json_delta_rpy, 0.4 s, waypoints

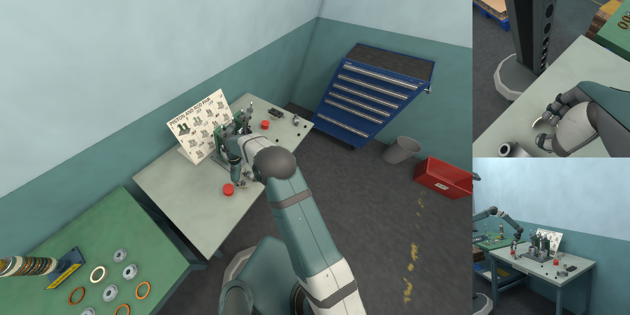R 323 436 87, 47 -27 -84, -88 -17 -44, 22, tips 15 28 124, 24 65 125, 6 65 125. Base. Head 40 55. Camera -5 220 841, 44 37 -82, 64 -77 0

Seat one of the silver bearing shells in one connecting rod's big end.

{"arm": {"position": {"x": -15.8, "y": -14.3, "z": 0.5}, "rotation": {"roll": 0.6, "pitch": 22.1, "yaw": 31.7}, "thumb": {"thumb_x": 0.2, "thumb_y": 0.2, "thumb_z": 0.0}, "index": {"index_x": -0.1, "index_y": -0.2, "index_z": 0.0}}}
